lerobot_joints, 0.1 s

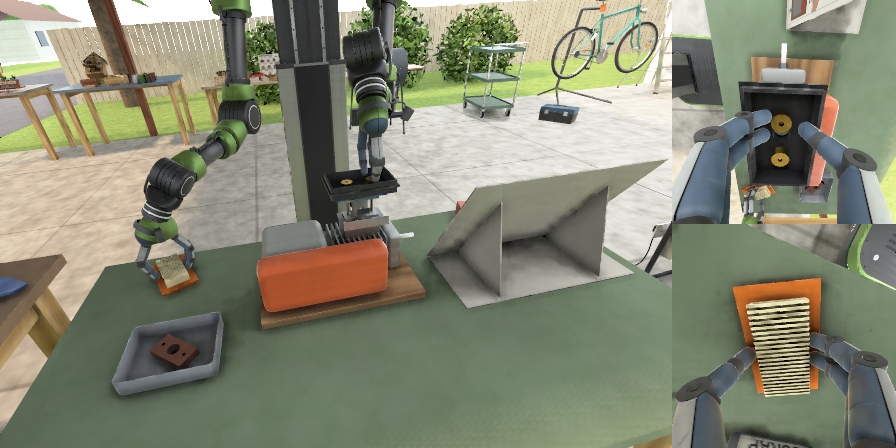R joints 25 6 81 -28 -58 -132, 493 -461 27, 0 1 -100, -44 90 1, 56, tips 0 -40 146, 12 33 147, -12 34 147. L joints -23 19 104 -13 -84 -162, 583 38 257, 0 -1 -100, 100 -3 0, 30, tips 0 25 146, 12 -22 147, -12 -23 147. Torso joints 672. Base. Camera 1222 -143 532, -85 13 -52, 18 98 -6
{"right_j1.pos": 25.0, "right_j2.pos": 6.3, "right_j3.pos": 81.0, "right_j4.pos": -28.2, "right_j5.pos": -57.8, "right_j6.pos": -132.3, "right_grip.pos": 45, "right_thumb_x.pos": 0.0, "right_thumb_y.pos": -39.8, "right_thumb_z.pos": 145.8, "right_index_x.pos": 11.5, "right_index_y.pos": 33.2, "right_index_z.pos": 146.8, "right_middle_x.pos": -11.5, "right_middle_y.pos": 34.1, "right_middle_z.pos": 146.6, "left_j1.pos": -22.6, "left_j2.pos": 18.5, "left_j3.pos": 103.8, "left_j4.pos": -13.3, "left_j5.pos": -84.1, "left_j6.pos": -162.0, "left_grip.pos": 24, "left_thumb_x.pos": 0.0, "left_thumb_y.pos": 24.5, "left_thumb_z.pos": 145.8, "left_index_x.pos": 11.5, "left_index_y.pos": -21.8, "left_index_z.pos": 146.6, "left_middle_x.pos": -11.5, "left_middle_y.pos": -22.7, "left_middle_z.pos": 146.7, "t1.pos": 671.6, "forward.pos": 0.0, "left.pos": 0.0, "turn_left.pos": 0.0}

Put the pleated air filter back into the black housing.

{"right_j1.pos": 25.0, "right_j2.pos": 6.4, "right_j3.pos": 80.9, "right_j4.pos": -28.2, "right_j5.pos": -57.7, "right_j6.pos": -132.3, "right_grip.pos": 29, "right_thumb_x.pos": 0.0, "right_thumb_y.pos": -25.8, "right_thumb_z.pos": 142.8, "right_index_x.pos": 11.5, "right_index_y.pos": 24.2, "right_index_z.pos": 144.8, "right_middle_x.pos": -11.5, "right_middle_y.pos": 24.0, "right_middle_z.pos": 144.6, "left_j1.pos": -23.5, "left_j2.pos": 19.6, "left_j3.pos": 103.9, "left_j4.pos": -17.7, "left_j5.pos": -86.9, "left_j6.pos": -156.3, "left_grip.pos": 22, "left_thumb_x.pos": 0.0, "left_thumb_y.pos": 23.3, "left_thumb_z.pos": 145.0, "left_index_x.pos": 11.5, "left_index_y.pos": -21.7, "left_index_z.pos": 146.4, "left_middle_x.pos": -11.5, "left_middle_y.pos": -22.0, "left_middle_z.pos": 147.0, "t1.pos": 671.6, "forward.pos": -0.2, "left.pos": 0.0, "turn_left.pos": 0.0}
